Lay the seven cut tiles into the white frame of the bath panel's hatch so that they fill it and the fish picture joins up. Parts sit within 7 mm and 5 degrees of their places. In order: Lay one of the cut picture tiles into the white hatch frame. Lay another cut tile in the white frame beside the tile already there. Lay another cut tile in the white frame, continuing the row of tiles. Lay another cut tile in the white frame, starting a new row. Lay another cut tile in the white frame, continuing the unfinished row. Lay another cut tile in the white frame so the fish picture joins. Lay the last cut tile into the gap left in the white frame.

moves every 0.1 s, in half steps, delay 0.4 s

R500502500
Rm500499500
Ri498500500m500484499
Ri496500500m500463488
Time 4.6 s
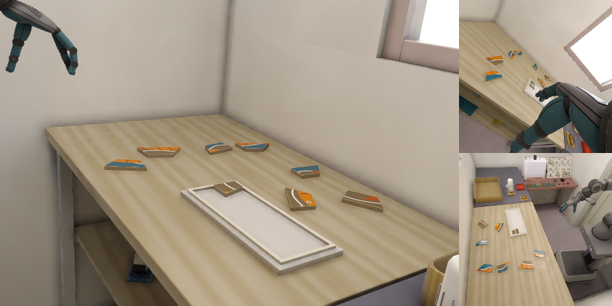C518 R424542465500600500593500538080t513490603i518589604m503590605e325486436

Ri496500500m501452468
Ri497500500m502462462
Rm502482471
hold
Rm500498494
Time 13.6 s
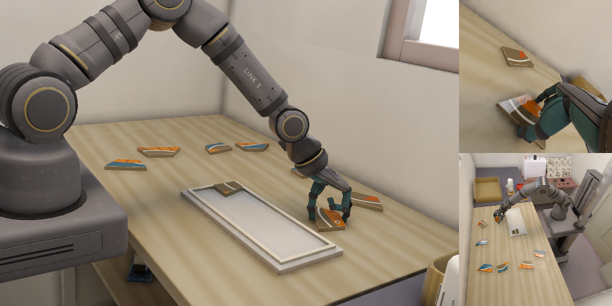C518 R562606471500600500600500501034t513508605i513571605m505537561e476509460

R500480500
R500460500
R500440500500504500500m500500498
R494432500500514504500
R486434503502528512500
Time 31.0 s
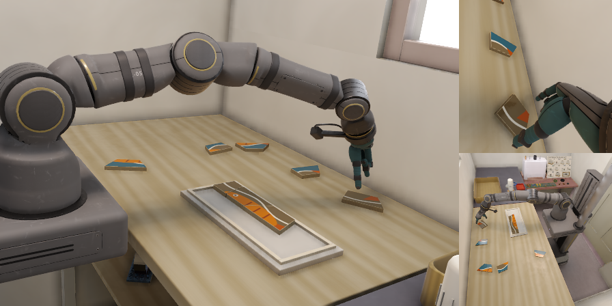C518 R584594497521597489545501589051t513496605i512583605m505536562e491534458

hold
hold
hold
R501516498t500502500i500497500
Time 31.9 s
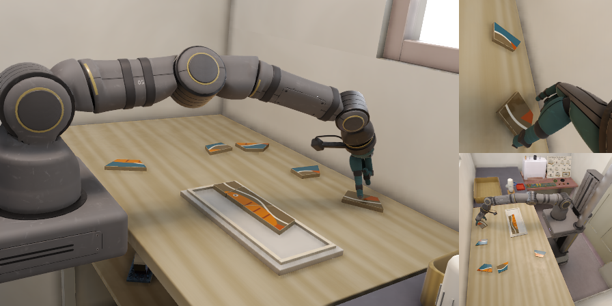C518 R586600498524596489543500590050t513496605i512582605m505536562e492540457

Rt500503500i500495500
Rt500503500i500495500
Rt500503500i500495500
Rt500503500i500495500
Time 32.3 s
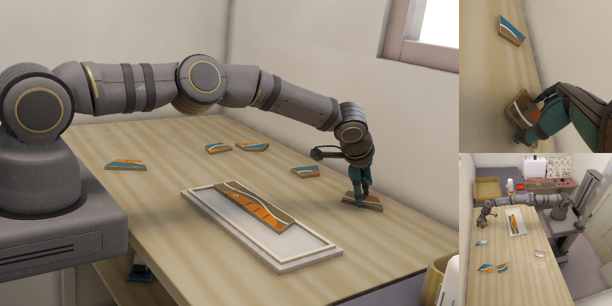C518 R586605498524597489544500590042t513501605i513575605m505536562e493543457

Rt500501500i500498500
Rt500506500i501493500m500501499
Rt500512500i501488499m500500497
Rt500514500i501487499
Rt501515499i501486498m500500497
Rm500500497
R500494500
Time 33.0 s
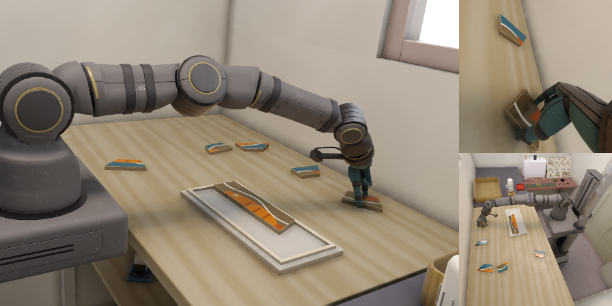C518 R586605498524597489544500590036t513504605i512570605m505536562e493544457

R500480500m500500497
R498460499
R497440497501502503500
R492432493503510503500m500500498
R485436483506520507500
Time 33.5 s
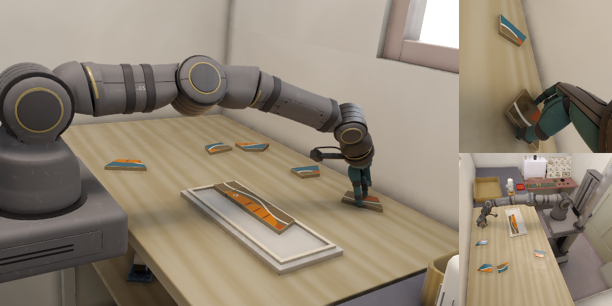C518 R586605498524597489544500590034t513505605i513568605m505536557e493543457

R468452472511536511500
R453472457518554514500
R438488445524570516500m500501499
R426496433530582517500
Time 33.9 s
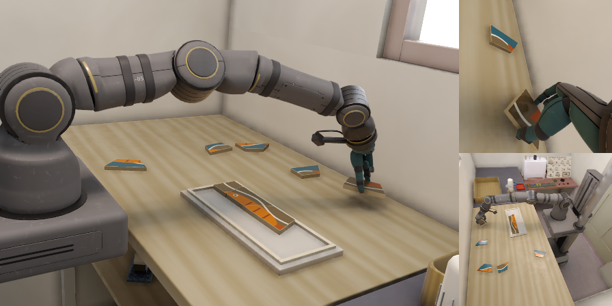C518 R586595497522597489546500589034t513505605i513568605m505537555e492538458

R420498426531588513500e426398496
R418500426533590509500
R420500431531590504500
R425502435528588501500
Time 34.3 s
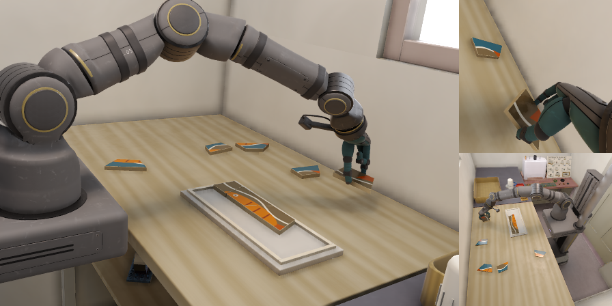C518 R578590491512599495572495570034t513505605i513568605m505537553e484521462

R430502439523586496500
R433504442519584495500e438466509
R436506444516586493500e443474512
R438506445511592494500e456480508
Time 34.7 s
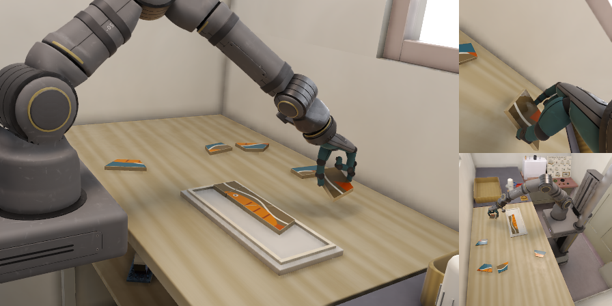C518 R564589480509599509597489523035t513505605i513568605m505537553e471505460

R442506446509598495500e473486498
R448506448505602498500e489496500
R454506453500602500500e505508509
R464504457498604504500
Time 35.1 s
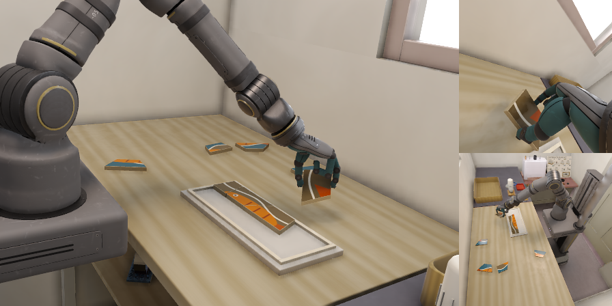C518 R553589471519597515595486473035t513505605i513568605m505537553e461498460

R473504461498606510500
R480506464500606515500
R490508466502606520500
R497508464505604524500
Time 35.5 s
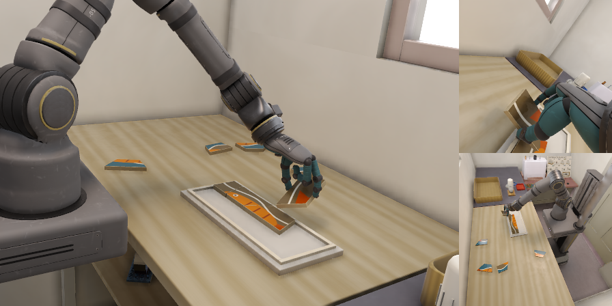C518 R545589462527596504564486424035t513505605i513568605m505537553e458496460

R506506464509604525500
R511506463515602526500
R514508460520600525500
R515510458525598523500
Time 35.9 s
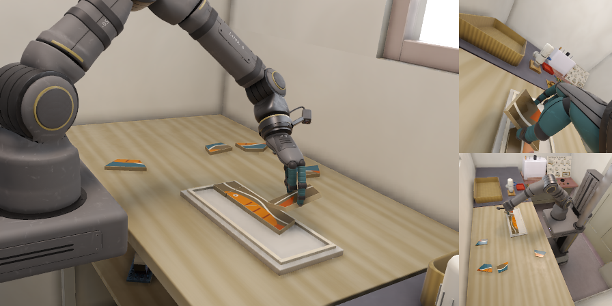C518 R541589455517598490509489401035t513505605i513568605m505537553e465502464

R516514457526590521500
R515520463526578515500
R512526470521560511500
R508530481515538506500
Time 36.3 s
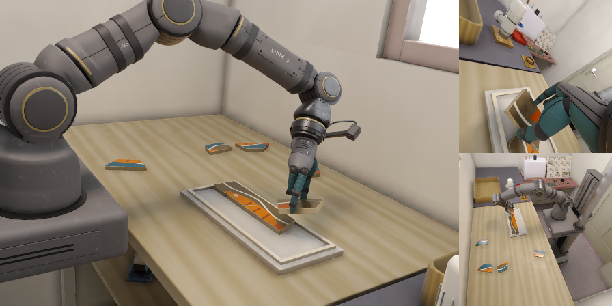C518 R542590449497600495452494412035t513505605i513568605m505537553e480515461

R502530490507520503500
R500526496
R501518498
hold
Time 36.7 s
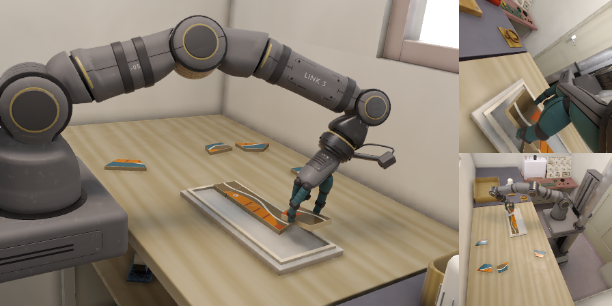C518 R544593443490599513420499441035t513505605i513568605m505537553e492526449

hold
R500502500
hold
hold
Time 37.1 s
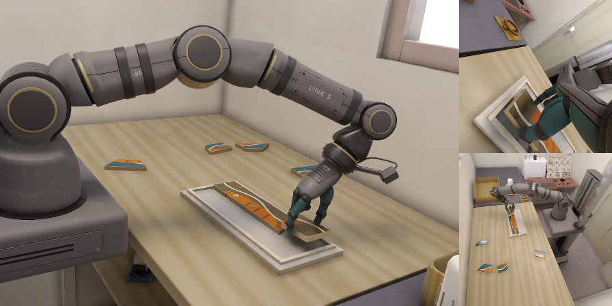C518 R544597443490598515416500445035t513505605i513568605m505537553e494530447

R499512502
R498522504
R498526504
R498520504
R500512504
R502506505
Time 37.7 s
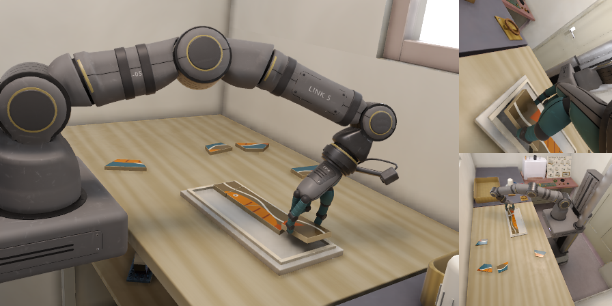C518 R544598443490598515416500445035t513505605i513568605m505537553e495530447

hold
hold
hold
Rt500511500i501490499
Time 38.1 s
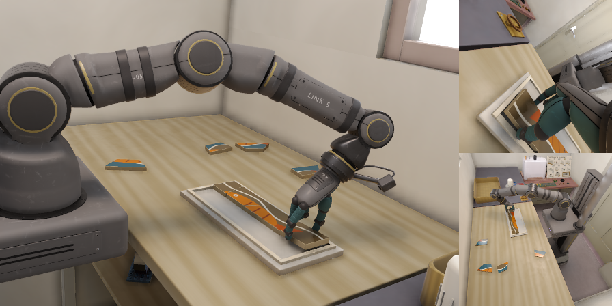C518 R544601443490598515416500445035t513505605i513568605m505537553e495532447

R500502500t500504500i500496500
Rt500499500i500501500
Rt500499500i500501500
Rt500498500i500502500
Rt500498500i500502500
Rt500494500i500508500m500499503
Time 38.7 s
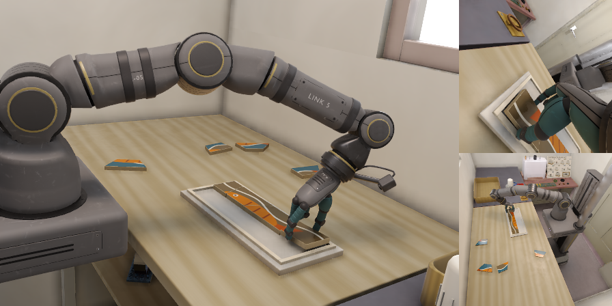C518 R544601444490598515416500445035t513505605i513568605m505537553e495532447

Rt500491500i500512500m500499506
Rt500494500m500499506
Rm500500505
R500500500m500500504
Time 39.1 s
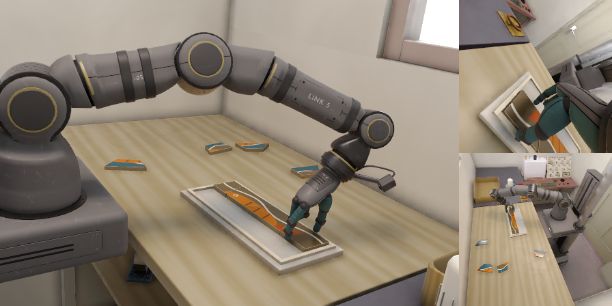C518 R544601444490598515416500445038t513503605i513571605m505537553e495532447

R500490500
R500474500m500500502
R500454500
R500442500
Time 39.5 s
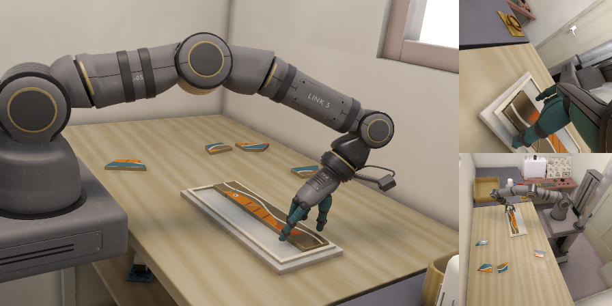C518 R544601444490598515416500445051t513495605i512582605m505536559e495532447

R498454499
hold
hold
hold
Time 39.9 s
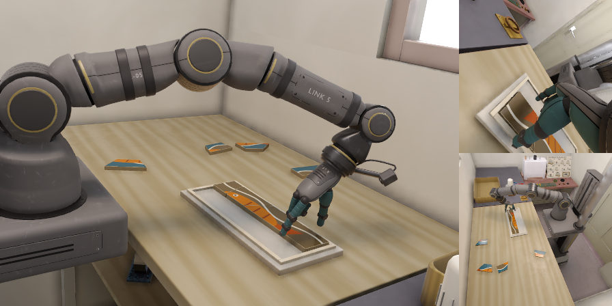C518 R545597444490598515416500445051t513496605i512583605m505536562e495530447

hold
B500504500
B500515500
B500531500
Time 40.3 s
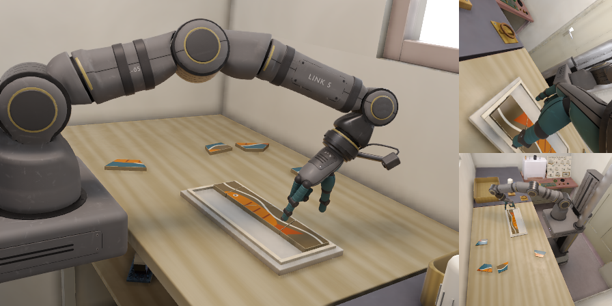C518 R544591444490598515416500445051t513496605i512583605m505536562e494527447

R498500504 B499545500
B499555500
B499558500
B500556500
B500547500
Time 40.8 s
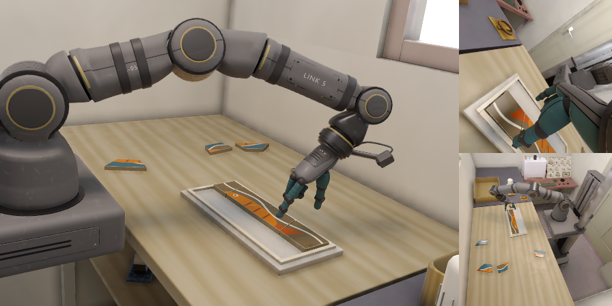C518 R541591448490598515416500445051t513496605i512583605m505536562e491527452

B500534500
B499518500
hold
hold
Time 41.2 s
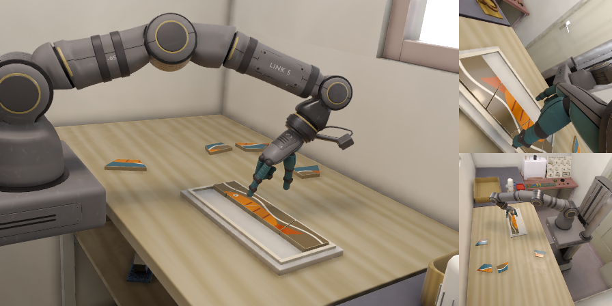C518 R530591466490598515416500445051t513496605i512583605m505536562e478528471

hold
hold
R497500507501496498500t500501500i500499500
R494500519502490494500
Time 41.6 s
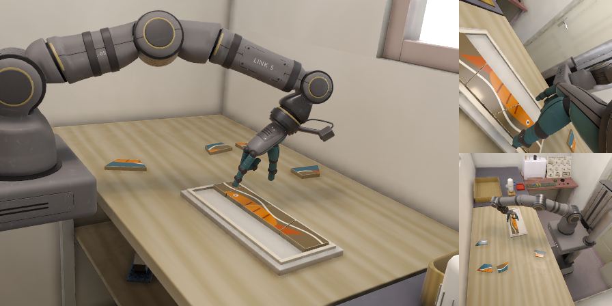C518 R523591476490598515416500445051t513496605i512583605m505536562e473527479

R487494549505474483500t500506501i500494501m500500499
R478492580509458471500t500501500i500499500m500500501
R468486616515438463500t500505501i501495501m500500499
R462486642519426458500t499499499i500501499m500500501
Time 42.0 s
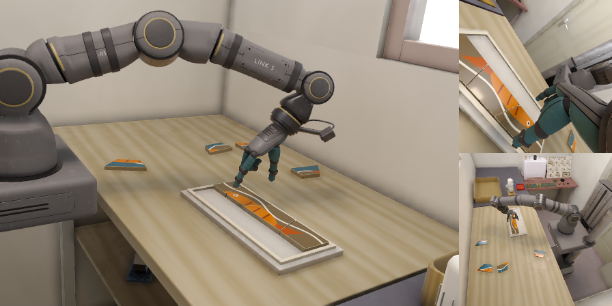C518 R524591476490598515417500445051t513496605i512582605m505536562e473527479

R459488658520418461500t500502500i500498500
R460490663518414466500t500507500i500493500m500500498
R461494665513414473500t500499500i500501500m500501500
R462498668505414478500
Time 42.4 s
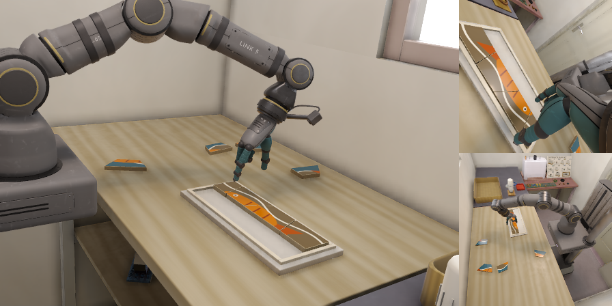C518 R521590487500598519431513429046t513499605i513579606m505536562e464516486

R461504670494416478500m500500501
R460510672484416476500
R460516672475416471500
R460522667471416466500
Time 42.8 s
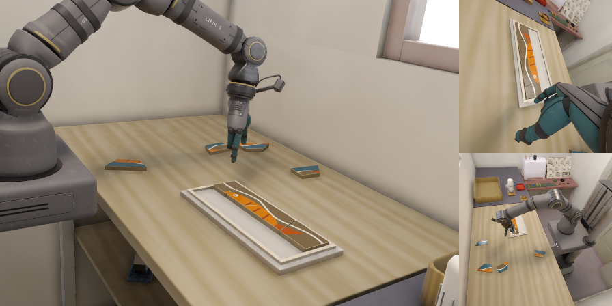C518 R515587515508595531477532408039t513503605i513574606m505536561e450505494

R463532649474426463500
R469540623478436465500
R479546584486456475500
R489546549492474484500
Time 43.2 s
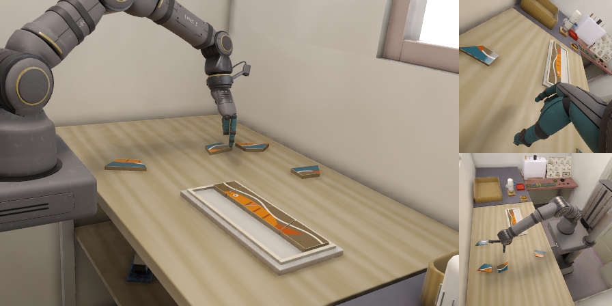C518 R509588544505596527528525407046t513499605i513579606m505537562e443510504

R496538520
R500530506
hold
hold
